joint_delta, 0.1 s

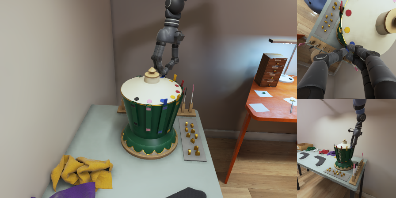R joints 116 30 -118 97 -59 30 96, 801 -80 282, -7 27 -96, 44 87 22, 0, tips 0 -9 176, 15 11 178, -15 8 177. Torso joints 718. Base. Camera 371 604 619, 51 -69 -52, -79 -61 3

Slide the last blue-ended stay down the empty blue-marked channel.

R512501506492486514500511t500492500i500507499m500508501 B500500500
